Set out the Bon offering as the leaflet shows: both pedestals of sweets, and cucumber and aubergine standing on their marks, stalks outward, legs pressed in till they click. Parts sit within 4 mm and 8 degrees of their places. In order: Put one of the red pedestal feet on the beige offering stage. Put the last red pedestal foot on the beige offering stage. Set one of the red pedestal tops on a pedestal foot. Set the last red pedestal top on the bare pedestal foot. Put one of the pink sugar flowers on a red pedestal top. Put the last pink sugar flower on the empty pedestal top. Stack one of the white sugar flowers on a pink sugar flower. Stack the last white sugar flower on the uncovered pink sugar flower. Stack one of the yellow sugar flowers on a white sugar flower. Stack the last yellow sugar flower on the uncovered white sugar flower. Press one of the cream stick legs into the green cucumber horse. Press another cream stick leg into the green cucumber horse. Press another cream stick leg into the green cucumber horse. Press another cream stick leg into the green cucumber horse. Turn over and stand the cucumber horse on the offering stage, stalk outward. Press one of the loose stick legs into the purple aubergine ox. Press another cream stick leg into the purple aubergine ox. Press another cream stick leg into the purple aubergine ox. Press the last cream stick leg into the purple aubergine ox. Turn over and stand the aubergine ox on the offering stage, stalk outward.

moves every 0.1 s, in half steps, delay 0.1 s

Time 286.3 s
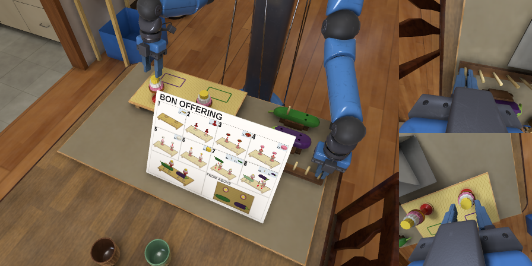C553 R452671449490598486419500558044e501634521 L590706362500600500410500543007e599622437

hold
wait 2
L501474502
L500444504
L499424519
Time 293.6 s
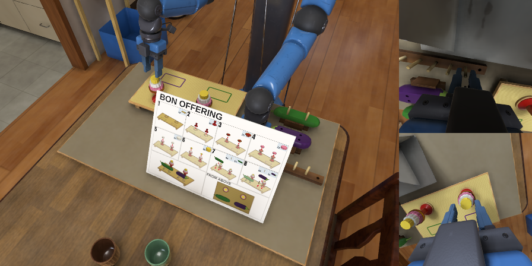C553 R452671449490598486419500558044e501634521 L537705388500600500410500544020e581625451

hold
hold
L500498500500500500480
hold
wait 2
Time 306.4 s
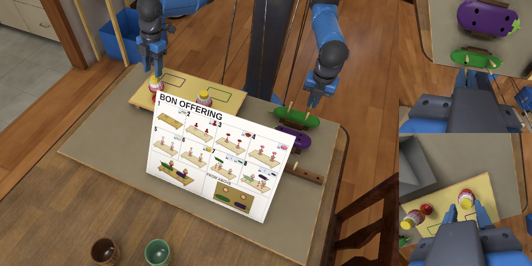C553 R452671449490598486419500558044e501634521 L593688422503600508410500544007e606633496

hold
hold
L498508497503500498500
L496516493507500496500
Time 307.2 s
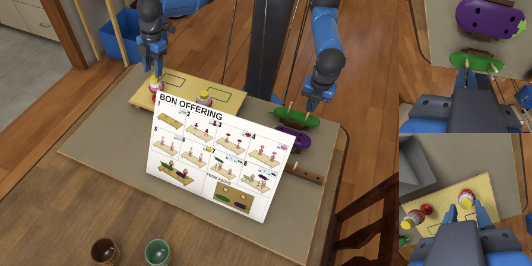C553 R452671449490598486419500558044e501634521 L593693421505599511410500544007e606634493

L501508502
hold
hold
L500502500498500501500
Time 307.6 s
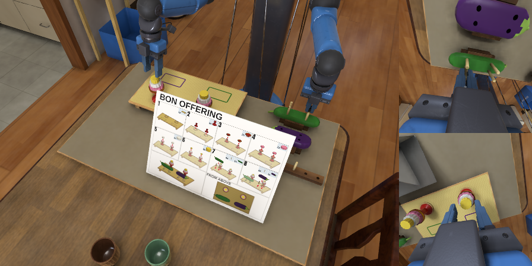C553 R452671449490598486419500558044e501634521 L593694421505599511410500544007e606634493

L501502502497500502500
hold
L501502502497500502500
L501502502497500502500
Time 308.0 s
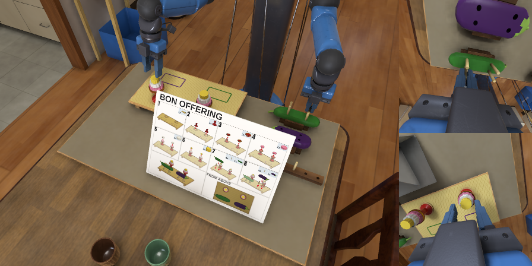C553 R452671449490598486419500558044e501634521 L593694421504599509410500544007e606633494

L501502502497500502500
L500502500497500502500
L501504502497500502500
L501504502496500500500
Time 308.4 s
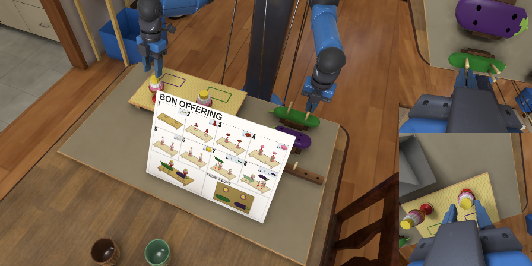C553 R452671449490598486419500558044e501634521 L593694422503600507410500544007e606633496

L501504502496500500500
L501502502497500502500
L501502502495500503500
hold
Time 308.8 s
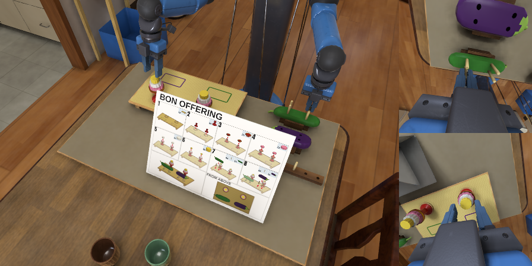C553 R452671449490598486419500558044e501634521 L593695422502600504410500544007e607633498

L500504500497500502500
L501504502497500502500
L501502502497500502500
L501504502497500502500
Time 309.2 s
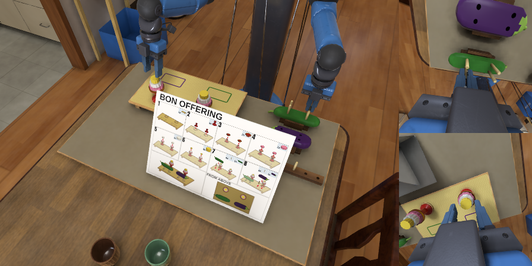C553 R452671449490598486419500558044e501634521 L594695423501600501410501544007e607632500

L501508502
L500514500
L499520498
L500518500
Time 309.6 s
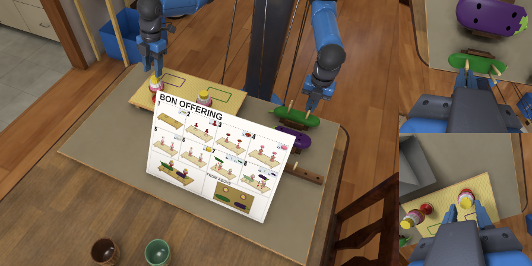C553 R452671449490598485419500558044e501634521 L594696423501600500410501544007e607632501

hold
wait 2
L500504500
L500502500500500500513
hold
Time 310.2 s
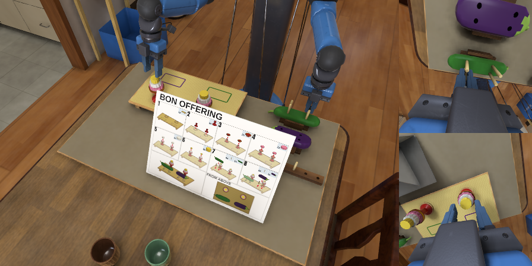C553 R452671449490598486419500558044e501634521 L594697423500600500410501544007e607632501

hold
hold
hold
hold
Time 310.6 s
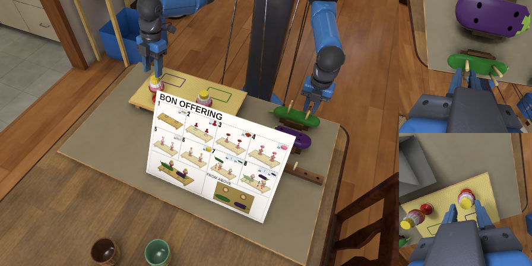C553 R452671449490598486419500558044e501634521 L594697423500600500410501544020e607632501

hold
hold
L500470500
L500446500500498500500
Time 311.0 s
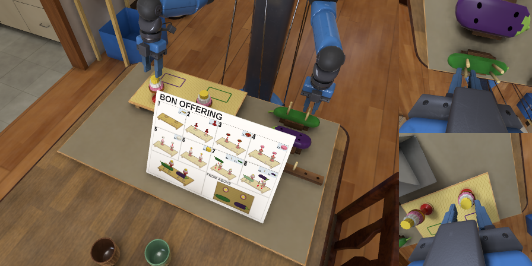C553 R452671449490598486419500558044e501634521 L594697423500600500410500544020e607632501

L502452499500484500500
L503470498501470502500
L503484496501464502500
L503492496500464500540
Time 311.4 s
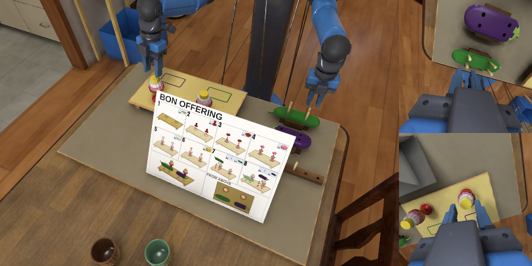C553 R452671449490598486419500558044e501634521 L594687422500600500403500526020e607632501

L503494496500464500540
L503496496500462500540
L503498496500462500538
L503498498500464500500
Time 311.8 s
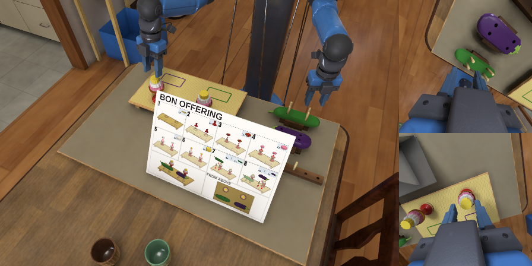C553 R452671449490598486419500558044e501634521 L595686422500600500400500501048e607632501

L503498496500464500500
L503500496500464500500
L503500496500464500500
L503500496500464500500
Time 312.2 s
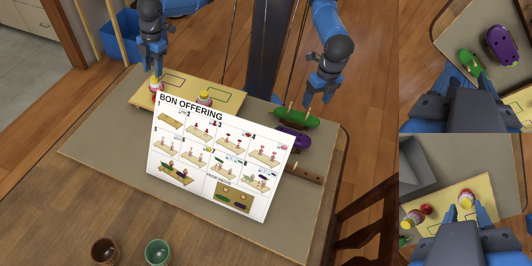C553 R452671449490598486419500558044e501634521 L595686421500600500405500470065e606633500

L503502496500464500500
L503502496500464500500
L503502496500464500500
L503502498500464500500
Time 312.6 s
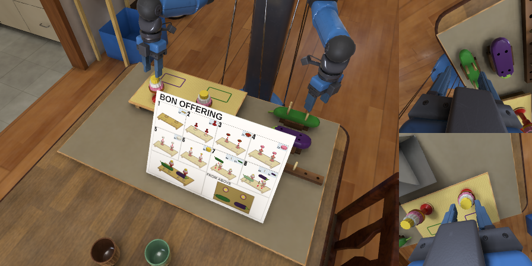C553 R452671449490598486419500558044e501634521 L596687420500600500417500444065e606633499

L503502498500464500500
L503502496500464500500
L503502496500464500500
L503500496500466500500
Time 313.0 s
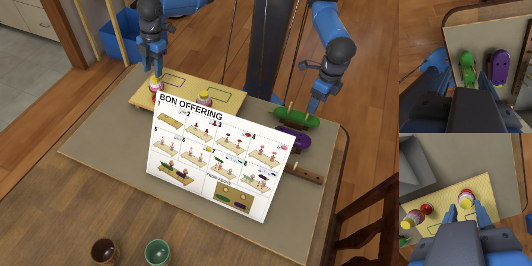C553 R452671449490598486419500558044e501634521 L596687419500600500433500426065e606633499

L503500496500472500500
L503502498500478500500
L502502499500480500500
L501500497500482500500
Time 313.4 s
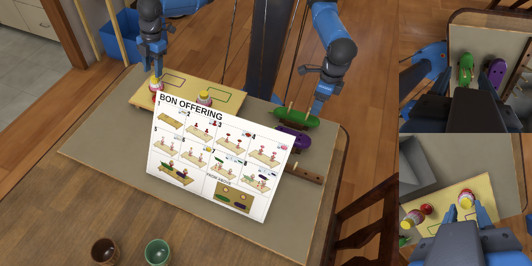C553 R452671449490598486419500558044e501634521 L597688419500600500450500413065e605633498

L499500498500488500500
L500500500
hold
hold
hold
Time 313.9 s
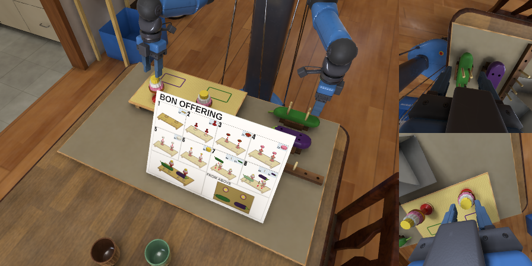C553 R452671449490598486419500558044e501634521 L597688418500600500457500410065e605633498

L498508497505500497500
L496520493512500493500
L495538491517500493500
L496556493517500493500
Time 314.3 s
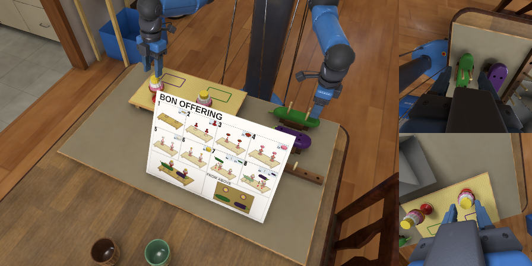C553 R452671449490598486419500558044e501634521 L596692417504600508457509410065e605634492

L501570502511500496500
L504572507
L505556509
L504538507
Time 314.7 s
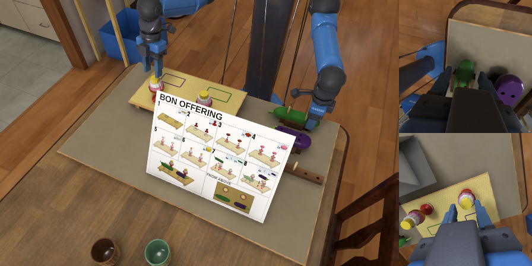C553 R452671448490598486419500558044e501634521 L597706418506599513457515411065e605634488

L502520503
hold
hold
L498498501499500498460
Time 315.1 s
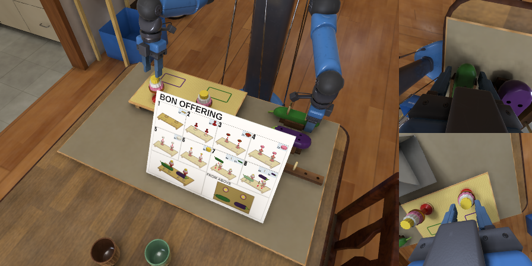C553 R452671449490598486419500558044e501634521 L597710418506599513457514411065e605634488

L498498501499500498460
L501500502500500500460
hold
L500500500500500500460
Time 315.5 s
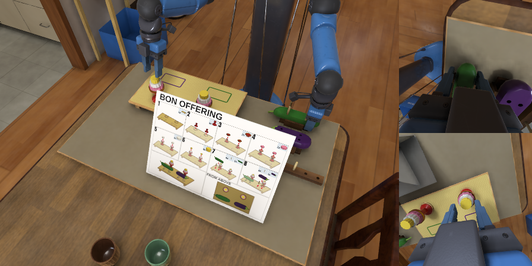C553 R452671449490598486419500558044e501634521 L597710418506599513457514411046e605634488

L500500500500500500490
L500500500500500500490
L500500500500500500490
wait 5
R514498501500502491521 L500474500
R531498498498504480500 L496448500499500503500
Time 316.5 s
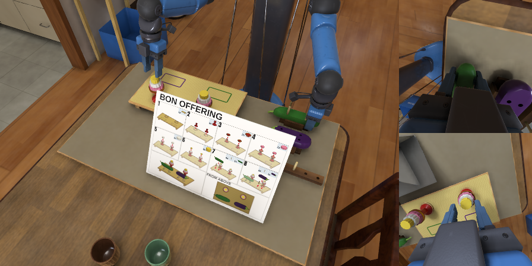C553 R453671449491599486419501558044e501634521 L597709418506599513457514411046e605634488

R543498499496506472500 L476446507502502512500
R551498501495508466500 L456458511505504525500
R554496502496510464500 L443472513504506532500
R556494501497510465500 L438482516505506534500
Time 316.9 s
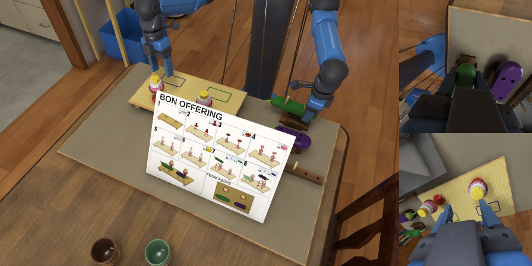C553 R463670448512598482424521562065e501634521 L590699420494599514454510412046e605634490

R556494501498508464500 L436486517506506536500
R554492502498508464500 L438486516504508536500
R551492501498510464500 L438486516504508536500
R552492503500510463500 L436484517504506536500
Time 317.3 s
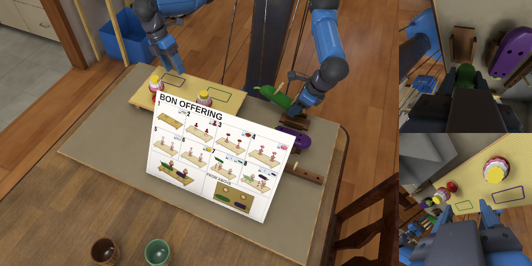C553 R476668449539590479440543567065e501634523 L575695424467592519447499415046e605634492

R550492504500510463500 L436484517504506536500
R548492503500510463500 L438484516504506536500
R547490501501510465500 L438484516504506536500
R547492501501510465500 L440482515504506536500
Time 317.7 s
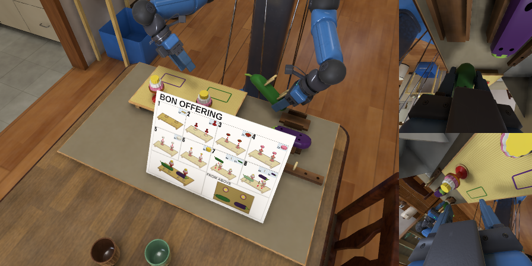C553 R486667449558578475456555571065e502634524 L562692428447582523445488417046e605634492

R545492502501510465500 L440482515506506536500
R543492503503510464500 L440482515505506534500
R540494503503510464500 L440482515503506535500
R538494502503512464500 L440482515504508536500
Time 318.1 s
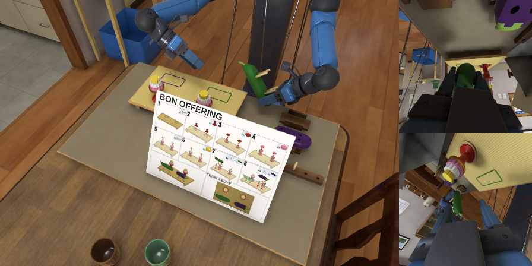C553 R496665449575560471478563575065e504634527 L549688431429564529445477419046e605634491

R536494503504510466500 L441482517504508536500
R534496504504510466500 L443480516504506536500
R533496502503510464500 L443480516506506536500
R531496501503510464500 L443480516506506536500
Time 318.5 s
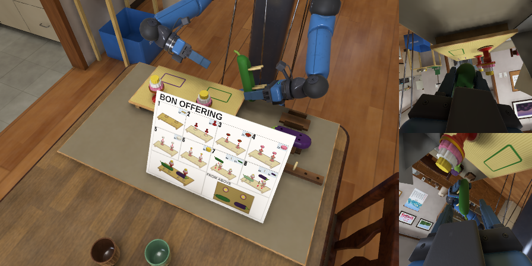C553 R504664450586539466502563577065e506634529 L536684435417542535449465421046e605634488

R529496502504510466500 L443480516503506535500
R527498503504510466500 L445480517503506535500
R524498502504510466500 L445480517505506534500
R522498502504508466500 L449482515505506534500
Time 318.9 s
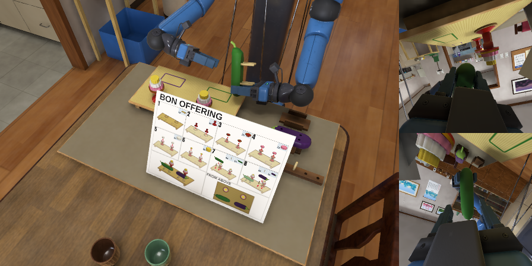C553 R511664450590513459527557578065e509634532 L522679439410515542457454422046e603634480

R517498502503506473500 L458486512504504528500
R510500501503506480500 L472490507504502519500
R505500502 L484494504500502509500
hold
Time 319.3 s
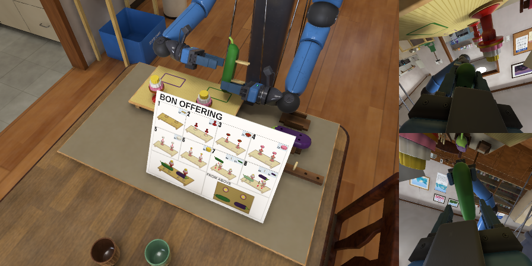C553 R513664450590500456538550578065e509634533 L515677441410500544462450422046e600634475

R503498501
hold
hold
hold
R513500495499500498500
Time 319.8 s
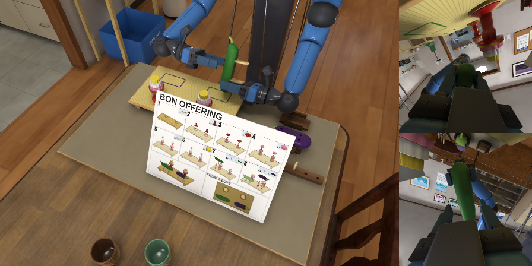C553 R514663451590500456538550578065e509634533 L515677441410500544462449423046e599634475

R530498488
R539498483
R539498483
R533500486
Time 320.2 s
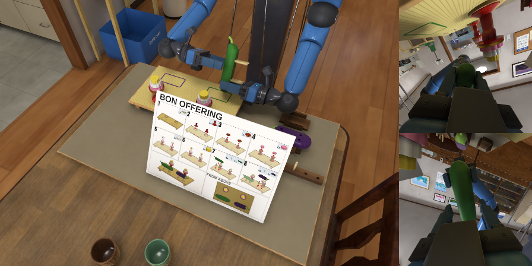C553 R519663448590499456538550577065e510634534 L515677441410500544462449423046e599634475

R525500488
R512500493
hold
hold
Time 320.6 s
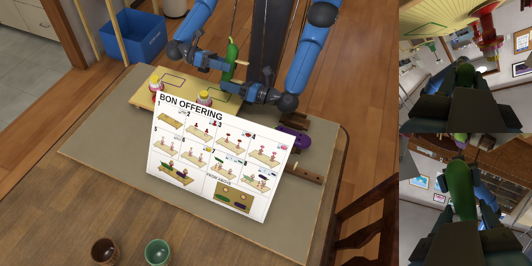C553 R525663445590499456538550577065e510634535 L515677441410500544462449423046e599634475

R500500500500500500460
R501500502500500500460
R501498502500500500460
R500498500
R500500500500500500460
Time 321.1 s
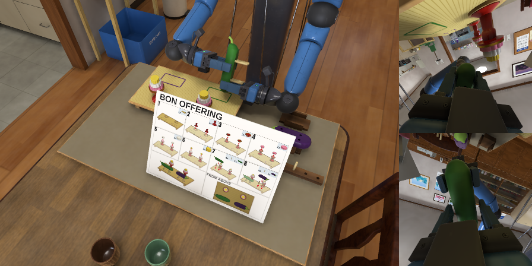C553 R525663446590499456539550577055e510634535 L515677441410500544462449423046e599634475

R500500500500500500490
R500500500500500500490
R500500500500500500490 L501498502
hold
hold
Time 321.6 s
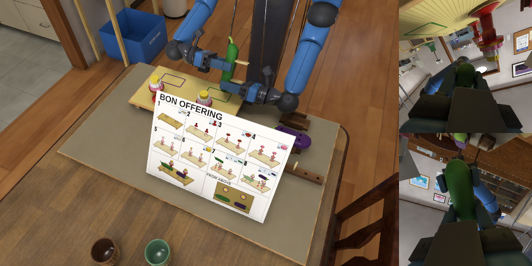C553 R525663446590499456538550577045e510634535 L515677441410501544462449423046e600634475

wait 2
L501498502501500502519
hold
L500498500
L500500500
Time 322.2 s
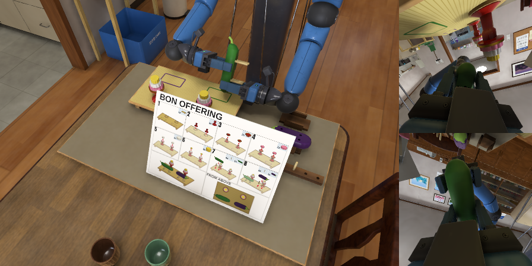C553 R525663446590500456538550578045e510634535 L515677441410500544462450422058e600634475

R500498500
hold
hold
hold
R475498512 L525500488
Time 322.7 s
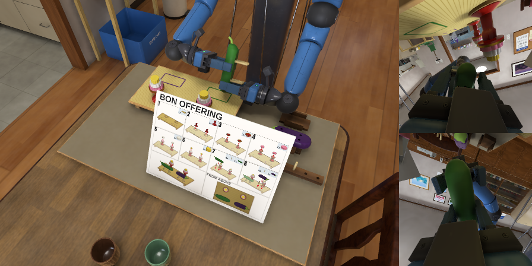C553 R524663445590499456539550577045e510634535 L515677441410500544462450422065e599634475

R453496522502500503500 L550500474499502498460
R461490517512504514500 L560502464493506495460
R483482510520508523500 L555506460485508490460
R495478503522510527500 L538510462478512485500
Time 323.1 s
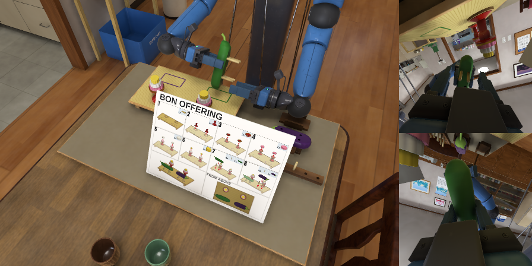C553 R517661449588512453536547580045e513634538 L527678434412506547458447427065e600633472

R501478502522510527500 L520512466474516482500
R500482500524510526500 L512514468471516482465
R500486500524510526500 L509514467470516480500
R498490501522508527500 L511514466473516481500
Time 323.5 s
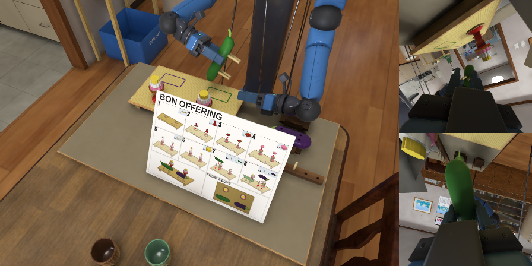C553 R517658449580535452534540585045e516633542 L530681427419525553444441442025e599633467

R498494501522508527500 L511512466473516481500
R499500503524510526500 L511512466471516482500
R499504503524510526500 L512514468471516482500
R499508503523510528500 L513512465471516482500
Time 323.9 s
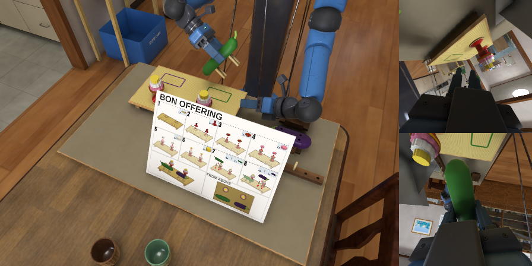C553 R517657449567559455533531589045e516633545 L533684420430547554430439463020e597631461

R497514502523508528500 L513512465473516481500
R497520504524508526500 L513512465473516481500
R497524504524510526500 L513512465471516482500
R496530505525510527500 L513512463471516482500
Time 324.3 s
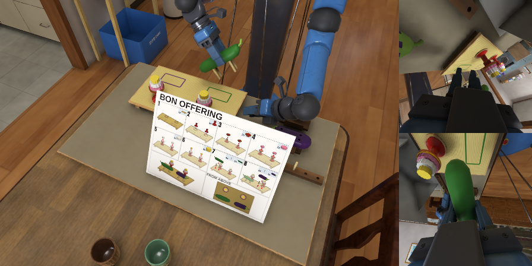C553 R516661450550579464533521592045e512633545 L536687412445567550418445485020e595630457

R496534505523510528500 L513512463471516482500
R498540505523510528500 L513510463471516482500
R497544506524508526500 L513510463473516481500
R496544505524508526500 L513510463473516481500
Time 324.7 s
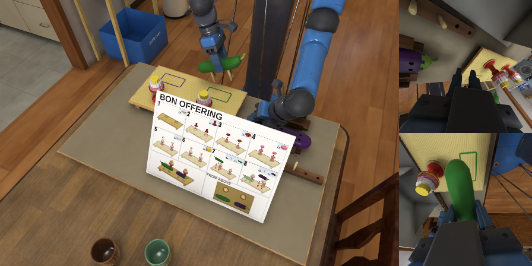C553 R515671451526594478537511592045e508634541 L539689403464585537410458509020e591628453

R496546505525510527500 L513510463471514482500
R497550506523510528500 L512508461471514482500
R498552508521508525500 L514508460471516482500
R498552505516506516500 L514508460471516482500
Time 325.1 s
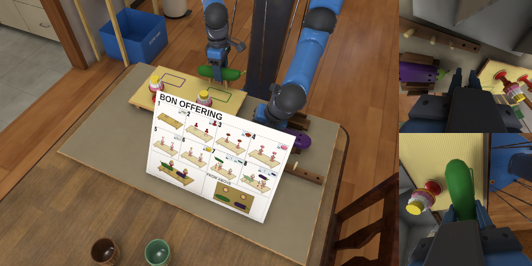C553 R514681452507599493542503591045e507634536 L541691395478595523407472525020e590628453

R499546503510504510500 L512508461471516482500
R500526500 L512508461473516481500
L512512464474514482500
L509524475481510487500
